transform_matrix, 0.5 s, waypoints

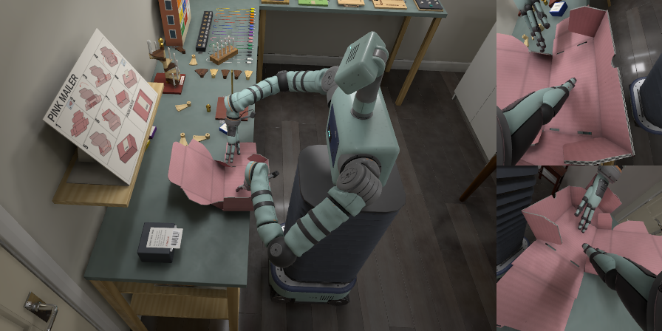R 436 -171 905, -3 -19 -98, 18 96 -19, 24, tips 47 87 62, 23 123 78, 3 125 90. L 344 81 879, -27 30 -92, -63 66 40, 25, tips 47 -87 63, 22 -121 81, 3 -129 85. Base. Camera 367 849 2042, 0 -63 -78, -100 -3 2
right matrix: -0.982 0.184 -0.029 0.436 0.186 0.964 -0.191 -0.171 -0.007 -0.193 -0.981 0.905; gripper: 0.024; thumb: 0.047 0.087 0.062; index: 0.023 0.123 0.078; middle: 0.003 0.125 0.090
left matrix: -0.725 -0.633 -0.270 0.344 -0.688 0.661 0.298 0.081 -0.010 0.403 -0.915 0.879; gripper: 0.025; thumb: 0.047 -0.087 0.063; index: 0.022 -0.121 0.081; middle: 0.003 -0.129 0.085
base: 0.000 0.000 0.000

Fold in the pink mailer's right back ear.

right matrix: -0.979 0.198 -0.044 0.443 0.203 0.958 -0.205 -0.146 0.001 -0.209 -0.978 0.887; gripper: 0.027; index: 0.022 0.120 0.082; middle: 0.005 0.134 0.077
left matrix: -0.728 -0.604 -0.325 0.342 -0.686 0.642 0.343 0.085 0.001 0.472 -0.881 0.869; gripper: 0.011; index: 0.022 -0.122 0.080; middle: 0.005 -0.112 0.100
